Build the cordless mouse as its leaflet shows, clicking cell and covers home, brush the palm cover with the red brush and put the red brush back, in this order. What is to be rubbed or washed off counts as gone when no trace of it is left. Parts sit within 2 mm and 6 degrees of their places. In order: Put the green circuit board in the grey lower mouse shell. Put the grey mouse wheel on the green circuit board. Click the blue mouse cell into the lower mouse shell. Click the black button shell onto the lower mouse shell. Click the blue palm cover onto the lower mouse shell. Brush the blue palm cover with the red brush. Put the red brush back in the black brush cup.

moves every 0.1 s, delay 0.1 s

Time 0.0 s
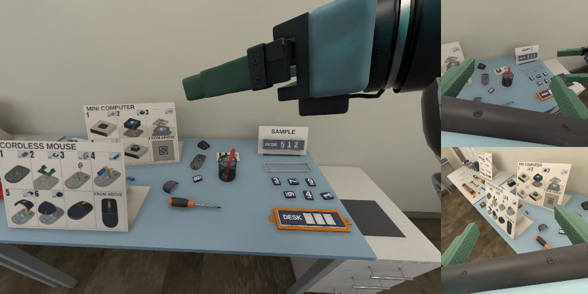C537 R501515303423533554560511579110e598549284 L451493292549532581584505447110e361511221

hold
B501499503
B504496512
B509491523
B514487535
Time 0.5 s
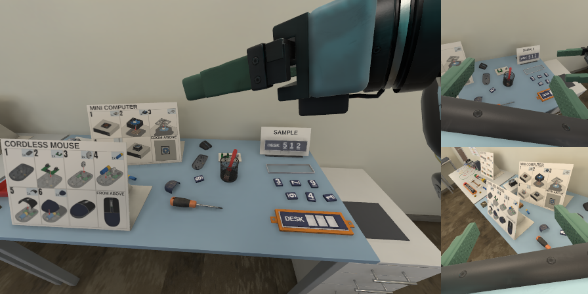C537 R501515303423534554560510579110e599549283 L451493292549531581584505447110e361511222

B518484545
B522481554
B526478563
B528476569
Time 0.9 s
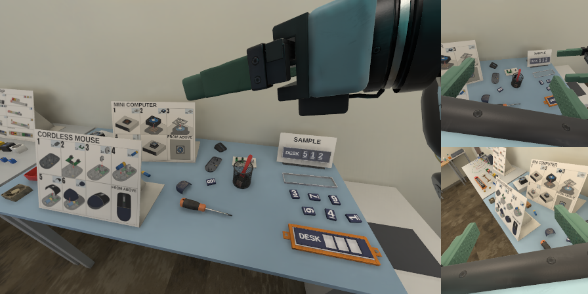C537 R501515303423534554560510579110e598549284 L451493292550531581584505447110e361511222

B530474573
B531473577
B532473579
B532473579
